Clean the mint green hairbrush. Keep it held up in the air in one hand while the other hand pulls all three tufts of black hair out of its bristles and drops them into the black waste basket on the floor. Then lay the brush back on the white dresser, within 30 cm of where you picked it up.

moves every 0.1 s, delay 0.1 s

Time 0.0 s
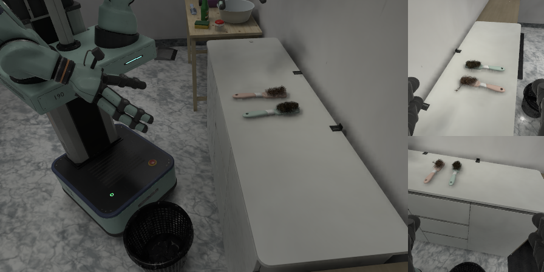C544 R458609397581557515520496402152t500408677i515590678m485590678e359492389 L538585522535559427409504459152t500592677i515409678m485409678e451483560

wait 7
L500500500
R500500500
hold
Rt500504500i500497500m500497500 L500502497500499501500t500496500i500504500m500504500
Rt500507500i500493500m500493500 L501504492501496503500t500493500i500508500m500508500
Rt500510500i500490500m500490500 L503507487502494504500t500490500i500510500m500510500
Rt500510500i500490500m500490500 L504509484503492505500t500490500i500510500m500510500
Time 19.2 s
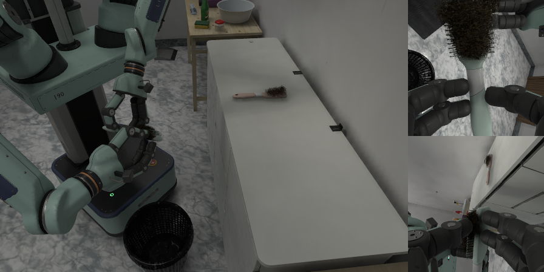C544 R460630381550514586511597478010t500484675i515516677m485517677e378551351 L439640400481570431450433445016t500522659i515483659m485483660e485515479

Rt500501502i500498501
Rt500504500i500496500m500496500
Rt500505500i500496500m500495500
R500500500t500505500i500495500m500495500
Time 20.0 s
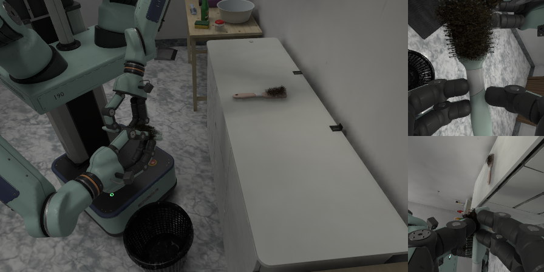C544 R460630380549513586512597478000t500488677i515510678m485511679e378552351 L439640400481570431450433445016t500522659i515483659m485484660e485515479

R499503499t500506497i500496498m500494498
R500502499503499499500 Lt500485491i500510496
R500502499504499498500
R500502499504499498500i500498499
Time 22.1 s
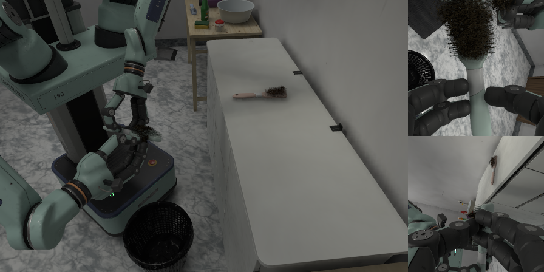C544 R456627374549510586513597481000t500493676i515508678m485506677e375553350 L439640400481570432450433445016t500522659i515483659m485483660e484515479

R494484495489502506500i500493497m500495498
R493485495489502506500t500508496i500492497m500495498 Li500509496m500512493
R493485494489502506500t500508496m500495498
R494487495491502505500
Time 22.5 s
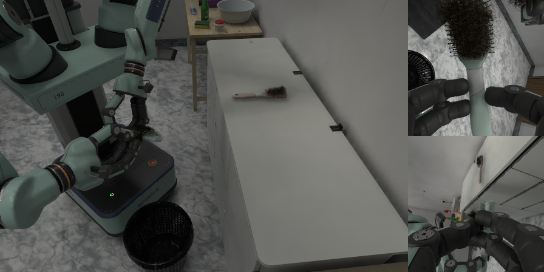C544 R452620371550530581503593464000t500494675i515508678m485503676e372536355 L439640400481570432450433445016t500522659i515483659m485483660e484515479

R496490496493502503500
R498495498496501502500
hold
hold
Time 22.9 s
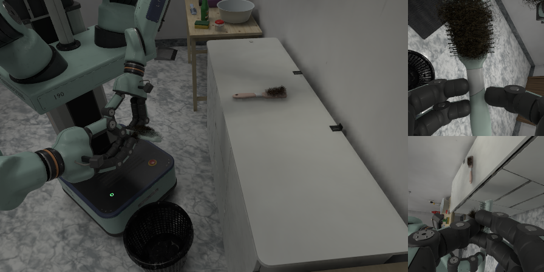C544 R451617370551539577497590456000t500494676i515508678m485503676e370526359 L439640400481570432450433445016t500522659i515483659m485483660e484515479

hold
R495510498498498498500
R489522496495496496500
R484535493493494495500
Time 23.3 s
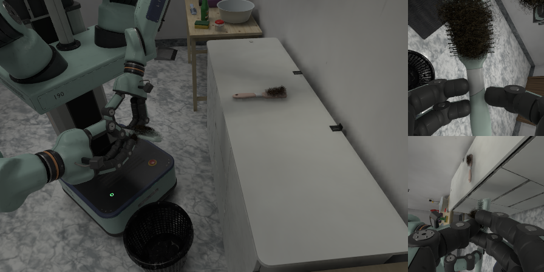C544 R449620369550540577500589454000t500494676i515508678m485503676e370527359 L439640400481570431450433445016t500522659i515483659m485483660e484515479

R482542493491492494500
R483548495490491492500
R484550497489491492500
R487551500488491492500
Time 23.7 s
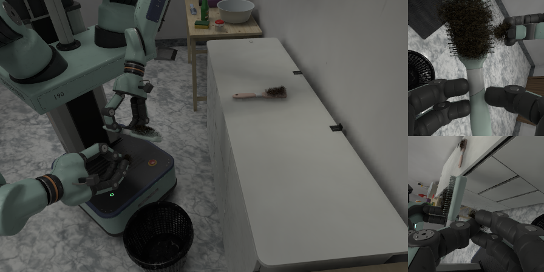C544 R442638367545545577515582444000t500494676i515508678m485503676e370537354 L439640400481570432450433445016t500522659i515483659m485483660e484515479

R490551501488490492500
R493552504488490492500
R496552507488490492500
R499551509488490492500
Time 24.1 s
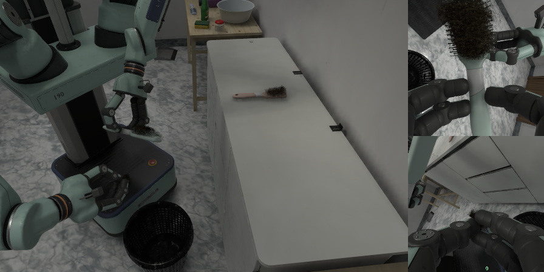C544 R438660368540552575532569435000t500494675i515508678m485503676e371550349 L439640400481570432450433445016t500522659i515483659m485483660e484515479

R502551511488491491500
R504551514488491491500
R506550515488491492500
R509549516488491492500
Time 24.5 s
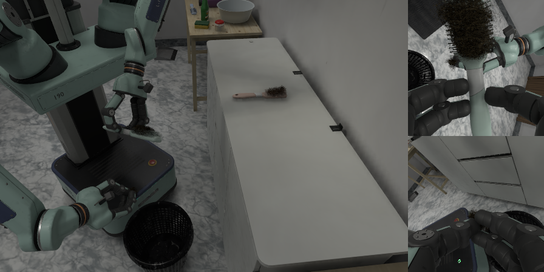C544 R439682373537559571550552431000t500494675i515507678m485503676e373563347 L439640400481570432450433445016t500522659i515483659m485483660e484515479

R510549517488491492500
R509549518488491492500
R509548518488491492500
R510549517488491492500
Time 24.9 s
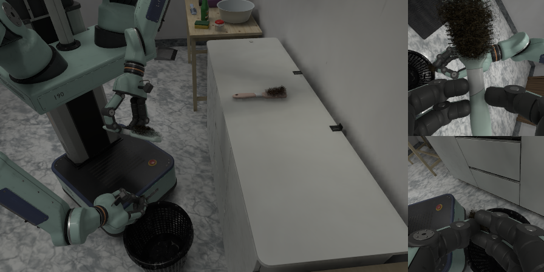C544 R443701379535566567563536431000t500494675i515507678m485503676e378577348 L439640400481570432450433445016t500522659i515483659m485483660e484515479

R510549516488491492500
R509549517488491492500
R509548517489491492500
R508544516490492493500
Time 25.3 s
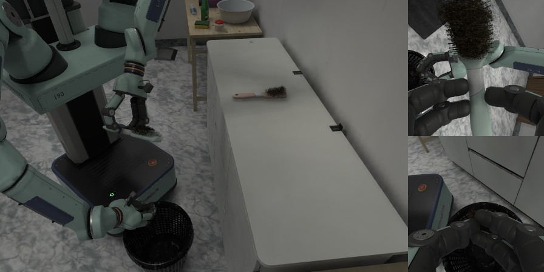C544 R447722386534572560576517437000t500494675i515507678m485504676e382593351 L439640400481570432450433445016t500522659i515483659m485483660e484515479

R507537513491493494500
R505527510493495495500
R503518506495497496500m500496498
R501509503497499498500t500499499i500501499m500505500
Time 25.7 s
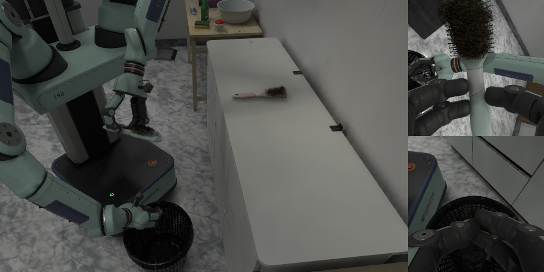C544 R450739392535576555583502445000t500494675i515507678m485504676e384607355 L439640400481570432450433445016t500522659i515483659m485483660e484515479

R501503501t500484501i500517501m500514501
Rt500478501i500525500m500530502
Rt500473502i500524501
Ri500515500m500518501
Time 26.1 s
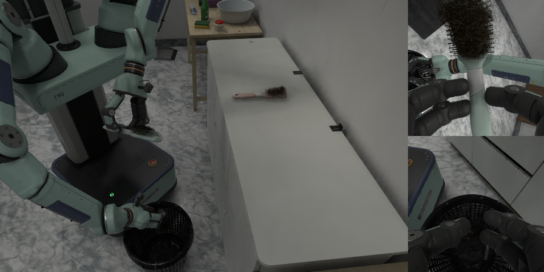C544 R450740392535577554583500445025t500477676i515525678m485523678e384609356 L439640400481570432450433445016t500522659i515483659m485483660e484515479

Rt500490500m500508500
hold
hold
hold
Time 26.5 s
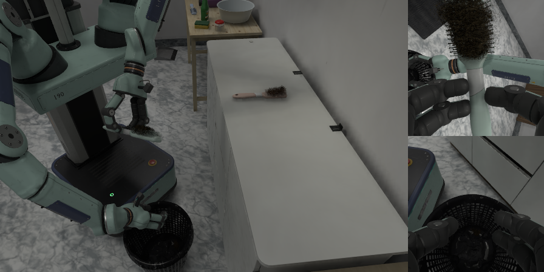C544 R450740392535577554583500445050t500463677i515535678m485535678e384608356 L439640400481570432450433445016t500522659i515483659m485483660e484515479

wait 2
R498488496502502502500
R495475491505505504500
R493463487508507506500 Lt500485491i500509497m500512494
R491457485510508507500
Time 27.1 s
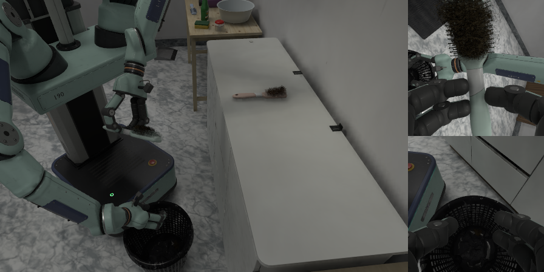C544 R449735391535576555581504442050t500463677i515535678m485536678e383604354 L439640400481570432450433445016t500522659i515483659m485483660e484515479

R491452483511509508500
R491450483512509508500
R491449483512509508500
R490449483512509509500
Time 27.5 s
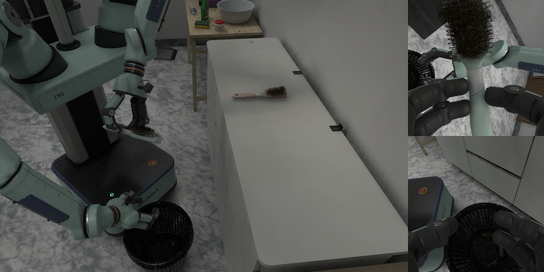C544 R446716384535571561572521434050t500463677i515535678m485536678e380588349 L439640400481570432450433445016t500521659i515483660m485483660e485515479

R490450483512509509500
R491450483512509508500
R491450482512509508500
R490449482512509508500
